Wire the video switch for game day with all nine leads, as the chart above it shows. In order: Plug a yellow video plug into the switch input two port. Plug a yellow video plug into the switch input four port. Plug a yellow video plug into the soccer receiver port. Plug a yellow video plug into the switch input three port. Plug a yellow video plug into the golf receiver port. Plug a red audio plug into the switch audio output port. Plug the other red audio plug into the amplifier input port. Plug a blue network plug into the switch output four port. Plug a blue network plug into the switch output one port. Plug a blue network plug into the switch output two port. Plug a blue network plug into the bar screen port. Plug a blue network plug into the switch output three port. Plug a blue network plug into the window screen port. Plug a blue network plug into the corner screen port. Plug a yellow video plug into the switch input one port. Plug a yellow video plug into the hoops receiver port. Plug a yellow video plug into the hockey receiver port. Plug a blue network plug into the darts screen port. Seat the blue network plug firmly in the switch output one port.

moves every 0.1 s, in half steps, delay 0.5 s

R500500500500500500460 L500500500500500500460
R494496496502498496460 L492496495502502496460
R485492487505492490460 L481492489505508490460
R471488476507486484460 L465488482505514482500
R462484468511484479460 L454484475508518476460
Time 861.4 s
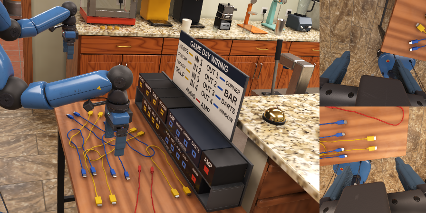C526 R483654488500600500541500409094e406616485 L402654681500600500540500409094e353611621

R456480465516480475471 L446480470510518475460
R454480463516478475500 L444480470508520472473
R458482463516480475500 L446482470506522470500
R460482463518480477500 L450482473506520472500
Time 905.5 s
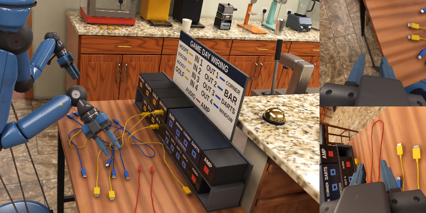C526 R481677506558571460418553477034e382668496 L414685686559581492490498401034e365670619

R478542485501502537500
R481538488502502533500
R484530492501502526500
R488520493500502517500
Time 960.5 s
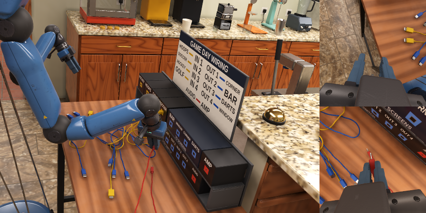C526 R521678530522591536592493462010e435656507 L414676686559581492490498401034e365661619

R542498474501536503500
R540500475501538503500
R540500475501538503500
R540502475501536503500
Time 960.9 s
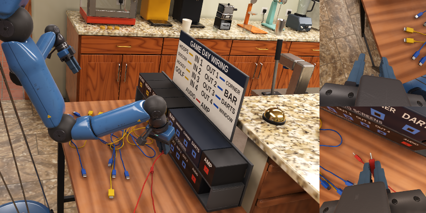C526 R532678523530591529576496435010e439654506 L414676686559581492490498401034e365661619

R542510475503534503500
R535536481501528503500
R528560487500520500500
R519572495500510500500
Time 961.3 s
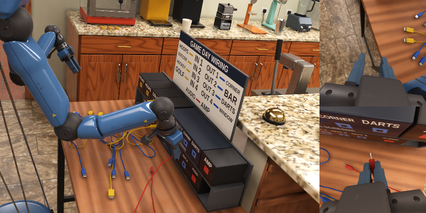C526 R540678518534592521557498418010e445651506 L414676686559581492490498401034e365661619

R511570500501504498500
R506558502501502498500
R504544501
R502524501
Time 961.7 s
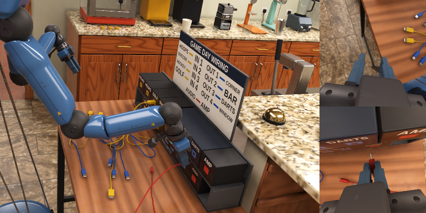C526 R548688514536592515538500407010e449649506 L414676686559581492490498401034e365661619

hold
R500500500
hold
hold
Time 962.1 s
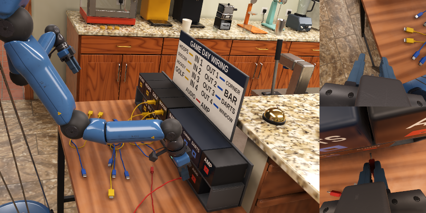C526 R550699514537592515536500407010e449649506 L414676686559581492490498401034e365661619

R504500501500502500500
R507500505
R509500505
R509500504
R510500502
R509498504
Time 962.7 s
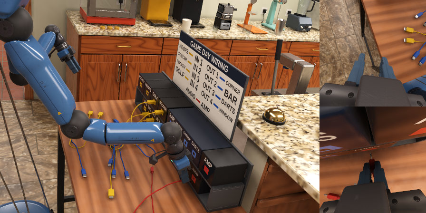C526 R550700514537592515536500407010e449649506 L414676686559581492490498401034e365661619

R514500503
R516500504
R516500504
R516500504
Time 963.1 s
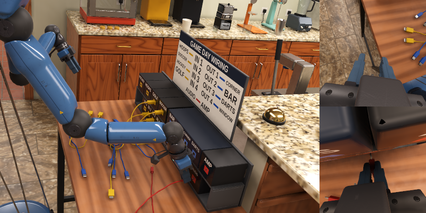C526 R552700515537592514536500407010e451647506 L414676686559581492490498401034e365661619

R518502505
R521502506
R523502507
R523502507
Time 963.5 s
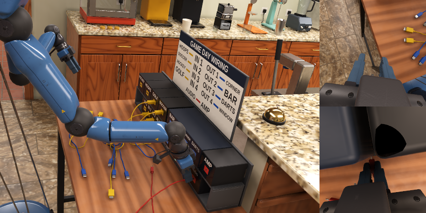C526 R554700516536592514536500407010e453646506 L414676686559581492490498401034e365661619

R527502508499500497500
R531502510
R534502511
R538502513
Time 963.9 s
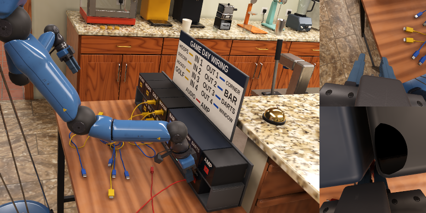C526 R555700516536592514536500407011e455645507 L414676686559580492490498401034e365661619

R508508501500500500500 B500500500
hold
hold
hold
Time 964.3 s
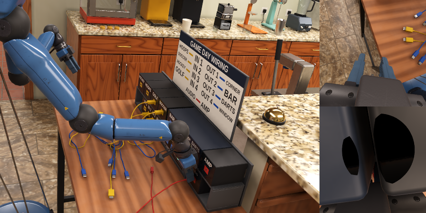C526 R555700516534593513536500407011e457643507 L413676685559580492490498401034e365661619

hold
hold
hold
R506508502
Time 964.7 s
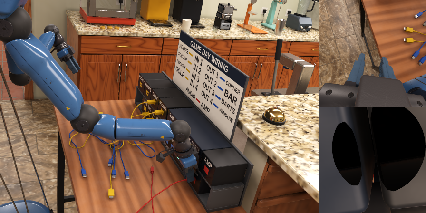C526 R555700516533594513536500407011e456643507 L414676686559581492490498401034e365661619

R502506501500500500514
hold
hold
hold
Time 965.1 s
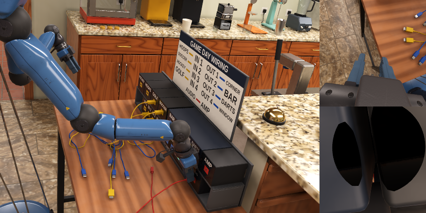C526 R555700516533594513536500407011e456643507 L414676686559580492490498401034e365661619

hold
R503502499
R498496499
R489476496
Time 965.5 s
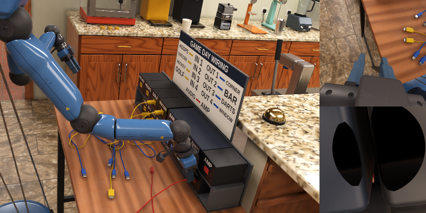C526 R555700516533593513536500407011e456644507 L414676686559581492490498401034e365661619

R481454495500498500500
R479430498500494500500
R479416505499486502500
R478426513499476504500
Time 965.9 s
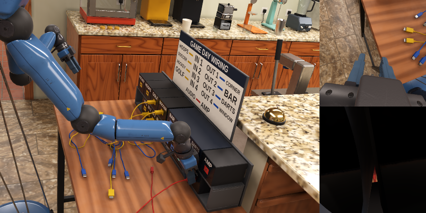C526 R556701516533594513536500407025e456644507 L414676686559581492490498401034e365661619

R473446520499468504500
R470472523497466503500
R470492523495464502500
R470498523495464502500
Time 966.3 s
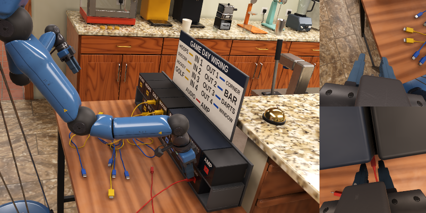C526 R552689516533593514539500408025e454645506 L414676686559581492490498401034e365661619

R468498522497464503500
R468500522497464503500
R468500522496464500500
R470500523496464500500
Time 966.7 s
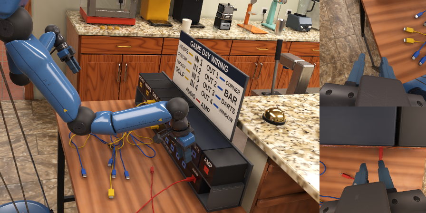C526 R545679521526595519563499422025e453646507 L414676686559581492490498401034e365661619

R470498523496464500500
R468498522496464500500
R468500522496464499500
R468502522496464499500
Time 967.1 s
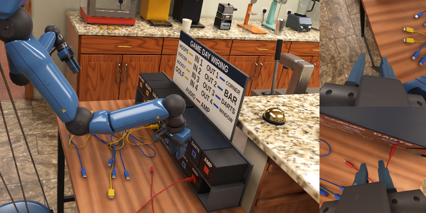C526 R538679525519596522582497443025e451647508 L414676686559581492490498401034e365661619

R469506520496466500500
R469528518496470505500
R474552518495472507500
R480566512496478509500
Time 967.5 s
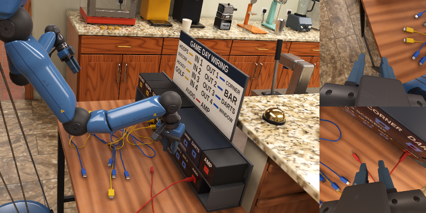C526 R532679530513596523593496464025e448649510 L414676686559581492490498401034e365661619

R484568507496486509500
R488558504496492509500
R490542503497494507500
R495522502
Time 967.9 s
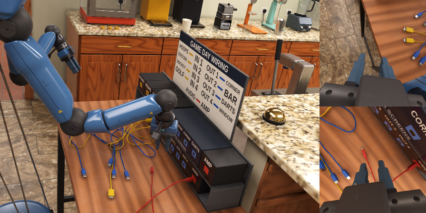C526 R524685535505597522600497492025e446650512 L414676686559581492490498401034e365661619

hold
hold
hold
R499516504500498496500
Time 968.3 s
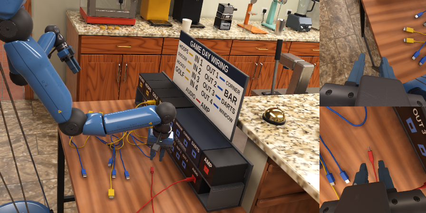C526 R522698536496598520600504500025e445650512 L414676686559581492490498401034e365661619

R497534507500498494500
R495542507
R498542506501500496500
R499538504
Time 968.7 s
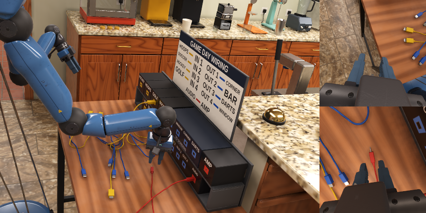C526 R521699536496598520600504500025e445650513 L414676686559581492490498401034e365661619

R500528500
R500514500
hold
hold
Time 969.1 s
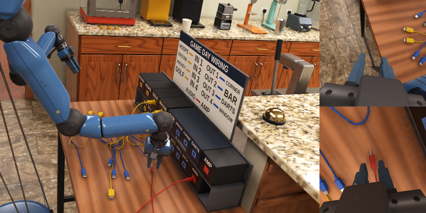C526 R521707538499598520600501501025e443652513 L414676686559581492490498401034e365661619

R500500500500500500475
hold
hold
hold
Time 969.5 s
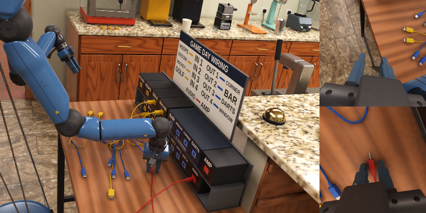C526 R521711538499598520600500501025e442652513 L414676686559581492490498401034e365661619

hold
hold
hold
hold
R501476498501500498500
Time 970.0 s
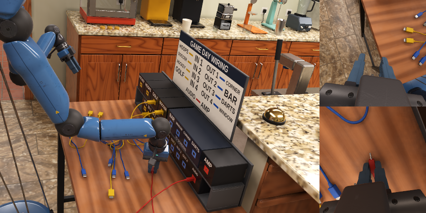C526 R521711538499598520600500501011e442652513 L414676686559581492490498401034e365661619

R501450496
R505426493501506496500
R509408488503512493500
R511402483502514490500
R514404480501518492500
R522420472502526494500
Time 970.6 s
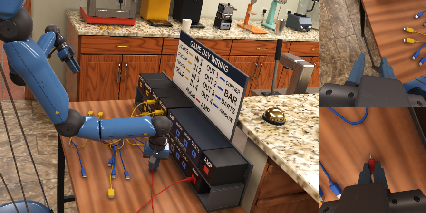C526 R521706538500598521600499501011e442652512 L414676686559581492490498401034e365661619

R530442462501532496500
R531468458500534500500
R531488458499534502500
R531498458501536503500
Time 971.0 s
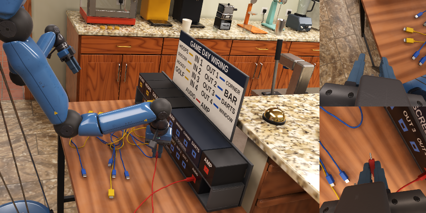C526 R523685534509597521599493490011e442652511 L414676686559581492490498401034e365661619

R531496458501536503500
R529496458499534504500
R529494458499536504500
R529496458501536503500
